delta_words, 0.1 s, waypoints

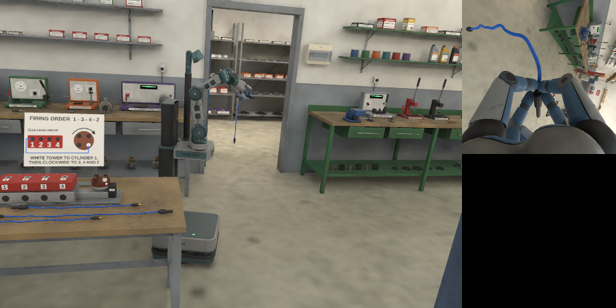R 143 368 2628, 58 62 53, 80 -55 -25, 12, tips 0 -15 153, 9 0 152, 0 16 154, -23 0 156. Base. Camera 870, 2 30 95, 100 -7 0

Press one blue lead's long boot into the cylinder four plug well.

R right 1 down 1 away 1 tipaway 0 close 12t500519489i475500479m500469477r537500474 B514500490
